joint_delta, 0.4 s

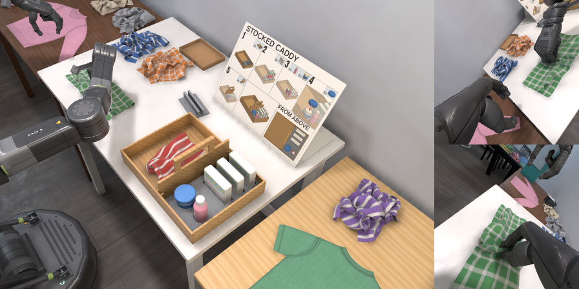R joints 102 9 -92 67 115 -59 -38, 549 95 867, 0 0 -100, 0 100 0, 0, tips 15 36 125, 24 49 125, 6 51 126, -10 41 57, -22 41 51. L joints 123 73 -90 106 93 -74 15, 499 336 1003, 0 0 -100, -94 34 0, 48, tips 15 -15 124, 24 -78 125, 6 -78 125, -10 -40 66, -22 -39 60. Torso joints 179. Base. Camera 200 -1038 1805, 41 51 -76, 78 -63 1

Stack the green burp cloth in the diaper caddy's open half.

R517500514498505479508500t506542477i493480490m498481488r500502499l500501499 L500500500501500500500500t500500500i500500500m500500500r500500500l500500500
